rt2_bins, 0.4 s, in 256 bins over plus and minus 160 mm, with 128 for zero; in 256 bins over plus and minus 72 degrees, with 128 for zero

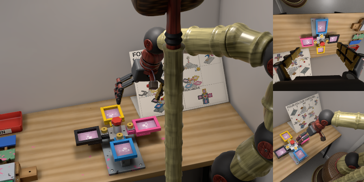R 350 247 282, 29 23 -93, -16 97 19, 132. Camera -799 341 1059, 84 -7 -54, -11 -99 -5

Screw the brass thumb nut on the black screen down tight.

1 128 128 128 128 128 128 0
